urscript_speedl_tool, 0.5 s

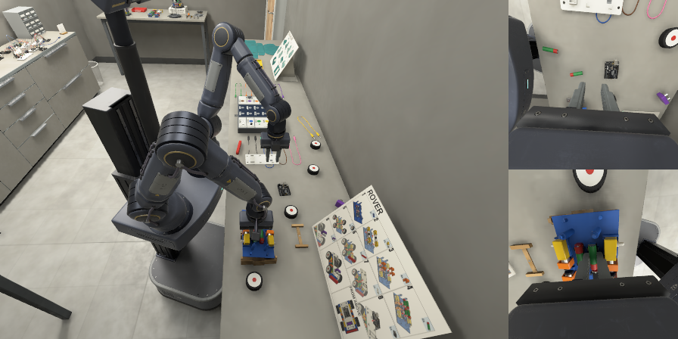R 35 775 429, 0 100 0, -100 0 -5, 13. L 104 662 719, 0 100 0, 100 0 3, 30. Base. Camera 853, 3 71 70, 100 -4 0

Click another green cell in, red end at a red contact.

speedl(in_tool([-0.002, 0.000, 0.033, 0.00, 0.00, 0.00]), a=5) # right
rq_move(255) # right
speedl(in_tool([0.000, 0.000, 0.000, 0.00, 0.00, 0.00]), a=5) # left
rq_move(186) # left
set_base([0.000, 0.000, 0.000])
